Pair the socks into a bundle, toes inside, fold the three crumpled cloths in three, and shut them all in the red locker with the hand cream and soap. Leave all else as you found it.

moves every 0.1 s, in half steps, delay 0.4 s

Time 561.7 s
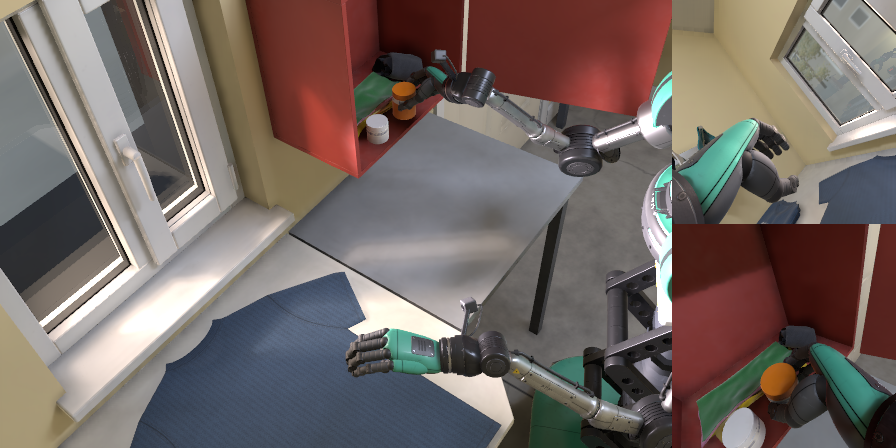C547 R512751576422562511514500599047t515516624i521577626m504579625r487575621l473575609e610779551 L484768414424564503564577497040t515480624i521426625m504426625r488426621l473423609e610793388

R500502500
R498506500
R498510502
R498512502
R498514502
R496516501
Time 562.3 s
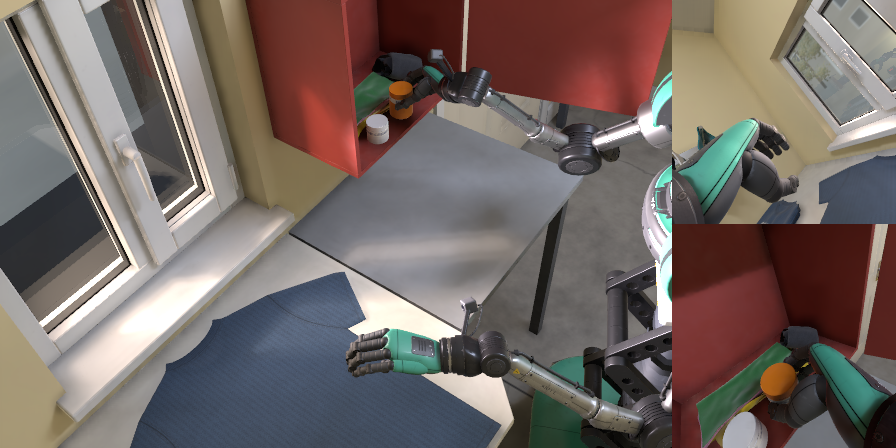C547 R511752577422561511514500599047t515516624i521577625m504579625r487575621l473575609e610779552 L484768414424564503564577497040t515480624i521426625m504426625r488426621l473423609e610793388

R496512501
R498506500
R500502500
hold
hold
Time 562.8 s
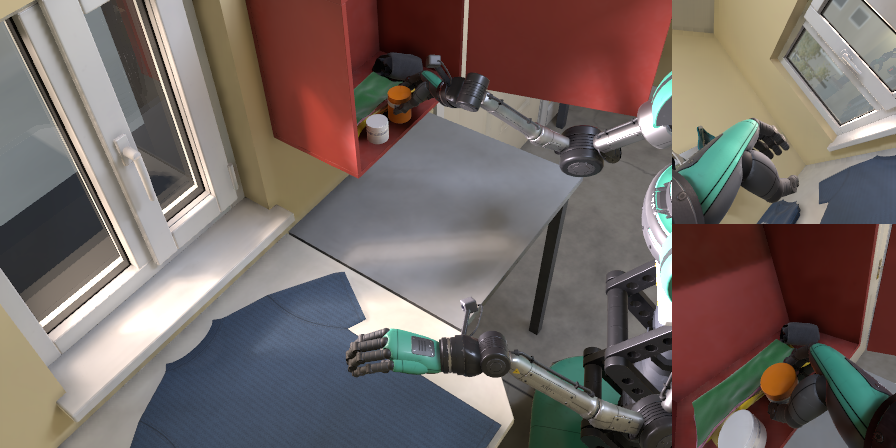C547 R510756578422561511514500599047t515516624i521577626m504579625r487575621l473575609e611780551 L484768414424564503564577497040t515480624i521426625m504426625r488426621l473423609e610793388

Rt500518497i500490499m501494499r500498500
Rt500506500i500497500m500498500r500499500
Rt500499500i500501500m500501500r500501500l500501500
Rt500499500i500501500m500501500r500501500l500502500
Rt500499500i500502500m500502500r500502500l500503500
Rt501499500i500502500m500502500r500502500
Rt501498500i500503500m500503500r500503500l500503500
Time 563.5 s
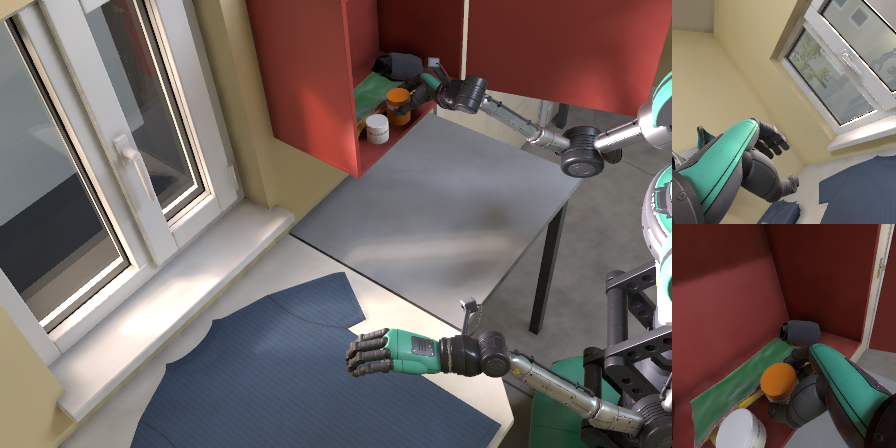C547 R509757578422561511514500599048t515515624i521578626m504579625r487575622l473575609e611780551 L484768414424564503564577497040t515480624i521426625m504426625r488426621l473423609e610793388

Rt501492500i500508500m500508500r500511500l500512500
Rt500493500m500505500l500509501
Rt500495500i500504500
Rt500498500i500502500m500502500r500504500l500503499
Rt500493500i500507500m500507500r500507500l500508497
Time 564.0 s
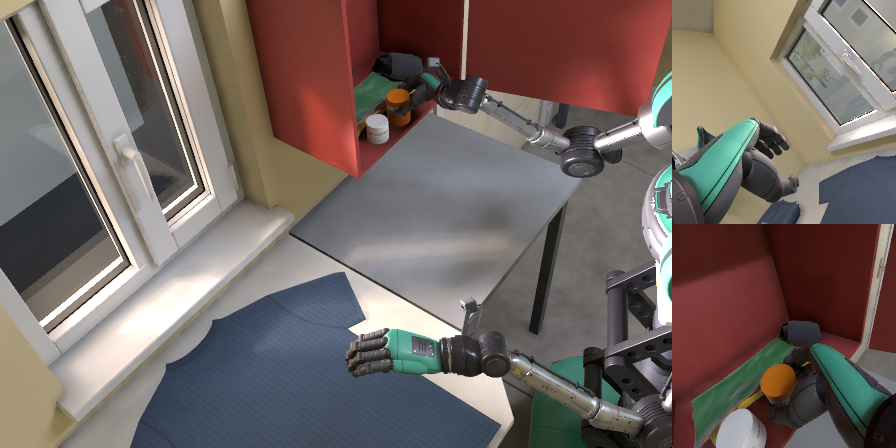C547 R509757578422561511514500599054t515513625i521581626m504582625r487577622l473578609e611780551 L484768413424564503564577497040t515480624i521426625m504426625r488426621l473423609e610793388

Rt500494500
hold
Rr500502500
R506490501
R512480502t500499500m500501500
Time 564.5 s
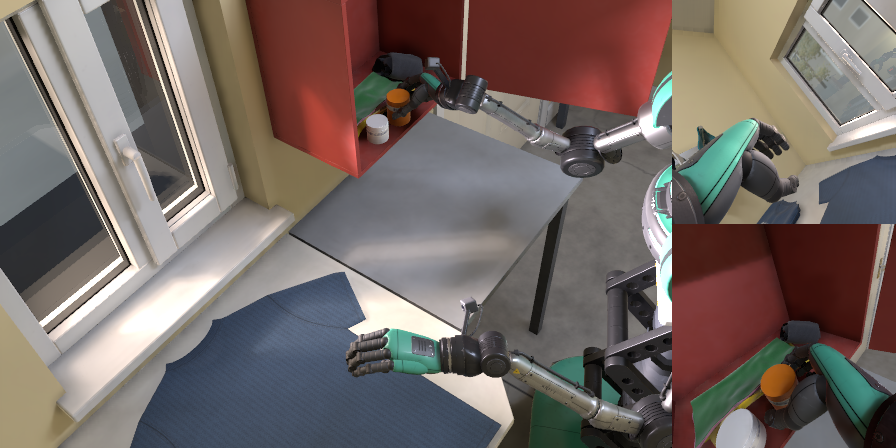C547 R509757578422561511514500599070t515504625i521589626m504589625r487590622l473589609e611780551 L484768414424564503564577497040t515480624i521426625m504426625r488426621l473423609e610793388

R520468502
R526460503i500501500r500501500
R529464500
R528474493t500499500i500502500r501500500
R532488484t500504501i500498500m500499500e509506506
